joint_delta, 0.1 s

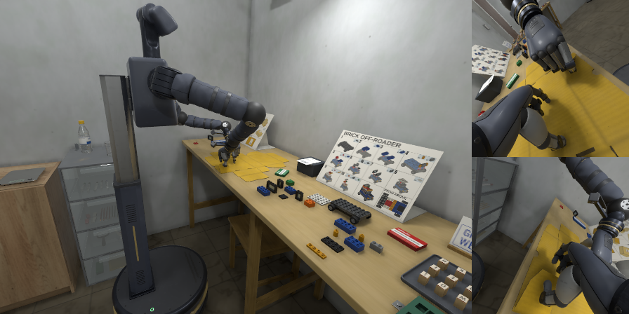R joints 72 30 -117 101 70 -16 -7, 389 16 26, 1 12 -99, 8 99 12, 22, tips 16 21 107, 17 72 108, 6 44 74, -10 40 66, -21 39 60. L joints 36 32 -54 84 78 -62 -58, 487 101 16, 2 -1 -100, -4 100 -1, 52, tips 16 0 124, 16 -90 125, 6 -44 71, -10 -41 63, -21 -40 57. Torso joints 851. Base. Camera -94 -1082 477, 44 84 -32, 89 -45 3

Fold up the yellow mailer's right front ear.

R575554470560601502430501t500500500i500500500m500501500r500500499l501500500 L490491498465506510470485t499496500i499500501m500500501r500500501l500500500 T499 B500500500
